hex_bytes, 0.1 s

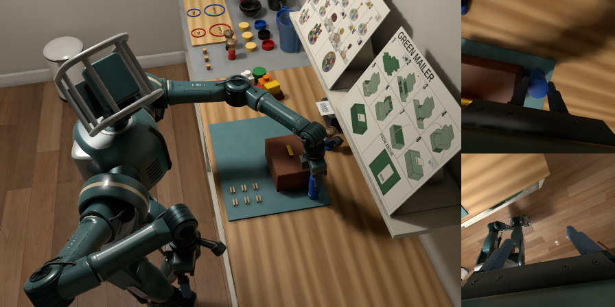R -144 1123 665, 0 100 0, -4 0 -100, 110. L 229 1292 1099, 12 99 2, 17 0 -99, 37. Base. Camera 2242, -3 73 69, 100 4 0

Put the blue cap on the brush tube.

8008008008008008000007FB80081E800800800FFF800800800
